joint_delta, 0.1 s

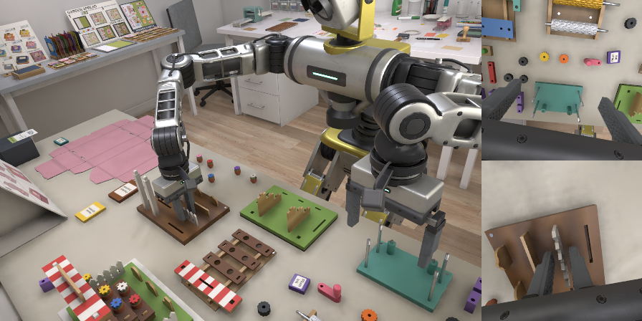R joints 92 28 -104 85 -87 78 -41, 494 -124 37, 0 0 -100, 99 12 0, 22. L joints 110 73 -92 110 -79 103 -142, 380 344 197, 0 0 -100, 0 -100 0, 110. Torso joints 297. Base. Camera 770 544 617, -48 -69 -54, -77 63 -12

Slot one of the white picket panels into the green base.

R497499499499498497500478 B500500500
